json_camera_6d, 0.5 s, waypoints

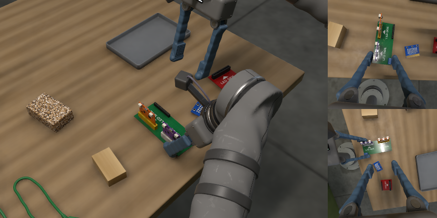R 54 -96 784, -20 77 60, -67 -56 50, 59. L 43 63 790, -34 29 90, 76 -48 44, 59. Camera 651, 1 -67 -75
{"right": {"position": [0.054, -0.096, 0.784], "rotation": [-0.719, 0.303, -0.625, -0.666, -0.557, 0.496], "gripper": 0.059}, "left": {"position": [0.043, 0.063, 0.790], "rotation": [-0.561, -0.826, 0.059, 0.757, -0.483, 0.441], "gripper": 0.059}}

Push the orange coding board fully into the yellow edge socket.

{"right": {"position": [0.053, -0.096, 0.785], "rotation": [-0.719, 0.303, -0.626, -0.666, -0.557, 0.496], "gripper": 0.059}, "left": {"position": [-0.065, 0.018, 0.831], "rotation": [-0.561, -0.826, 0.057, 0.756, -0.483, 0.441], "gripper": 0.049}}
